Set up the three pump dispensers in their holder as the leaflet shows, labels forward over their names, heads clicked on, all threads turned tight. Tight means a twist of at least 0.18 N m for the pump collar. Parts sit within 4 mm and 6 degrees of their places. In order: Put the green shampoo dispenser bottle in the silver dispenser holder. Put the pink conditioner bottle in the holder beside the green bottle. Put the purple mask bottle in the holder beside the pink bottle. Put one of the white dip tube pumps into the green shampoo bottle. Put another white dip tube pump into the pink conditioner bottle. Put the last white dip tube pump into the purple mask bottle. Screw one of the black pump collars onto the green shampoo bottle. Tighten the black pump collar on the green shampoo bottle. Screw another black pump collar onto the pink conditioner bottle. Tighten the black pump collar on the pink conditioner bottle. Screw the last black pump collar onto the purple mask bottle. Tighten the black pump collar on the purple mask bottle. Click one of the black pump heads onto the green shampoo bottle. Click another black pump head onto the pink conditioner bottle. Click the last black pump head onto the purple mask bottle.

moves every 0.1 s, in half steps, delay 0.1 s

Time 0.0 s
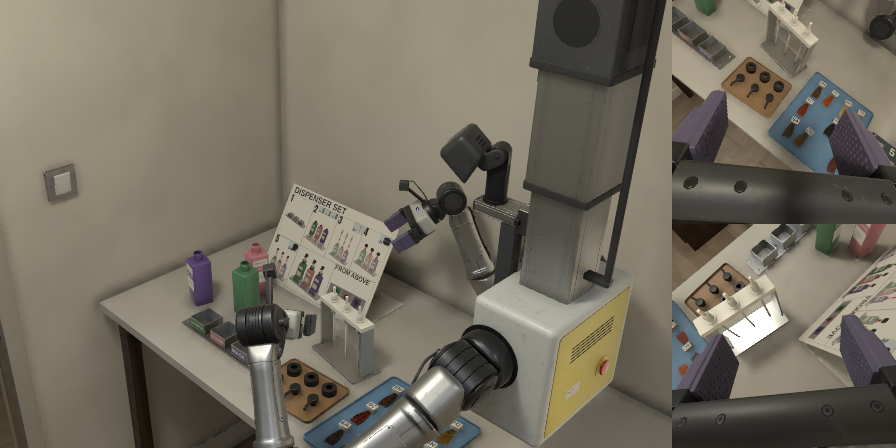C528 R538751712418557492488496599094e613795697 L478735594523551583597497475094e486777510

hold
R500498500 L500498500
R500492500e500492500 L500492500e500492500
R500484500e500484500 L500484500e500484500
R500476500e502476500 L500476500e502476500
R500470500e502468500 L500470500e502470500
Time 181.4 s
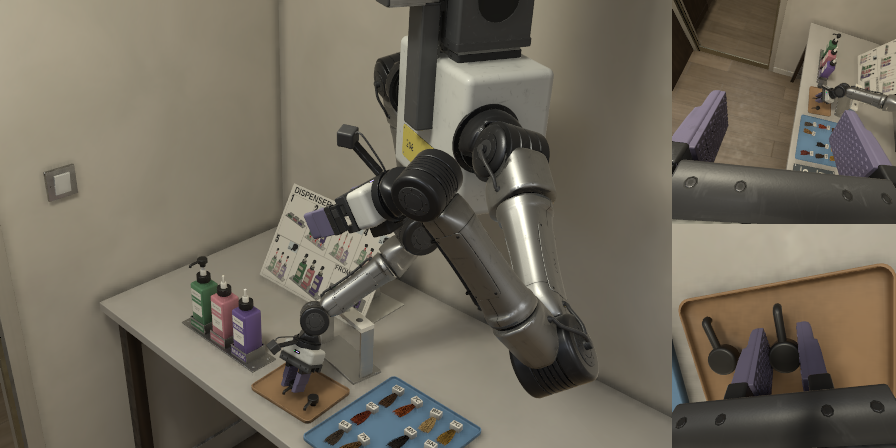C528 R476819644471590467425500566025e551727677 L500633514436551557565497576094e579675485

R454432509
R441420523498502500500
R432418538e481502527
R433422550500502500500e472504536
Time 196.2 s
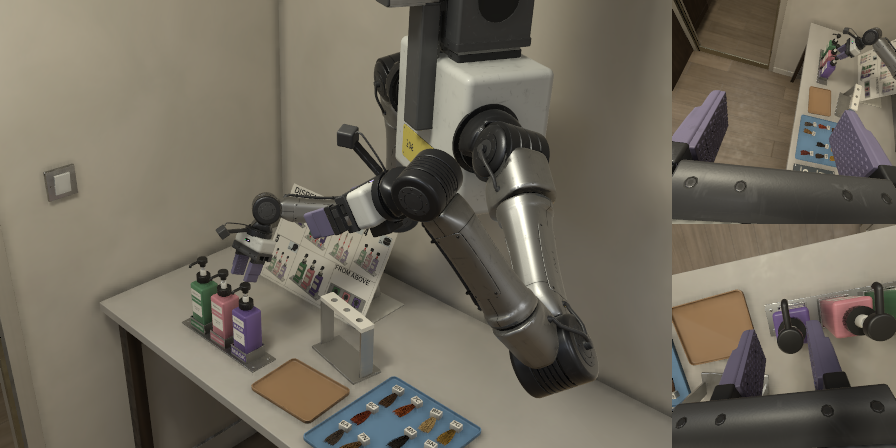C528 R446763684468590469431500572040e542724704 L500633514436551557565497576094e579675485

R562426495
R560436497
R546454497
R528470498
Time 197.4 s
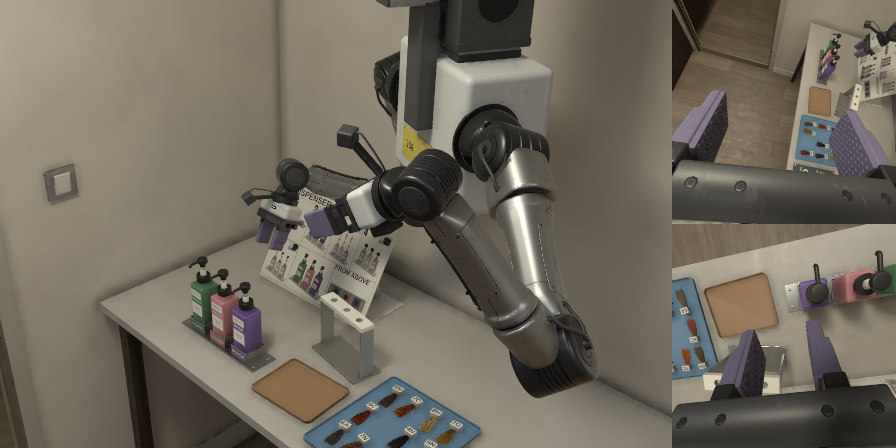C528 R462742683468590469431500572040e555722706 L500633514436551557565497576094e579675485

hold
hold
hold
hold
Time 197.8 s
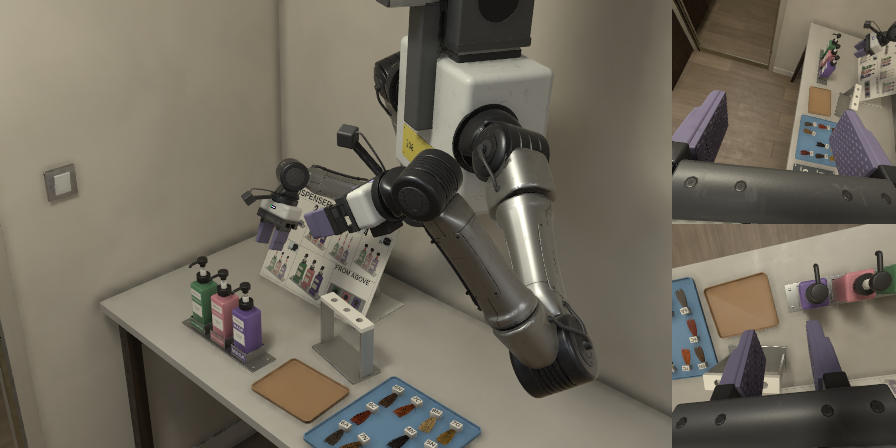C528 R462742683468590469431500572040e555722706 L500633514436551557565497576094e579675485

done
